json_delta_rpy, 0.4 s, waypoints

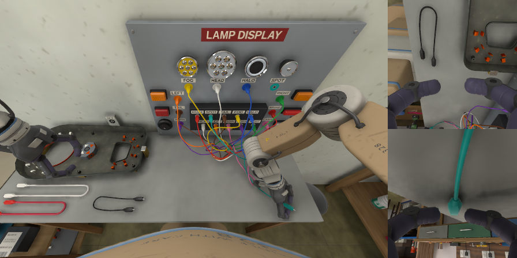R 214 -358 861, -37 -56 -74, 83 -55 0, 26, tips 0 -22 130, 0 21 131. L 295 350 1070, 4 -29 -96, 99 13 0, 26, tips 0 22 130, 0 -21 131. Base. Head 0 50. Camera 93 2 1472, 64 0 -77, 0 -100 0

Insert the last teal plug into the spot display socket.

{"right": {"position": {"x": -0.2, "y": -0.2, "z": -12.3}, "rotation": {"roll": 0.1, "pitch": -0.2, "yaw": 0.1}, "grip": 0.12, "thumb": {"thumb_x": 0.0, "thumb_y": 5.0, "thumb_z": 0.0}, "index": {"index_x": 0.0, "index_y": -7.0, "index_z": 0.0}}, "left": {"position": {"x": -0.1, "y": 0.0, "z": 0.0}, "thumb": {"thumb_x": 0.0, "thumb_y": -0.1, "thumb_z": 0.0}, "index": {"index_x": 0.0, "index_y": -0.4, "index_z": 0.1}}}
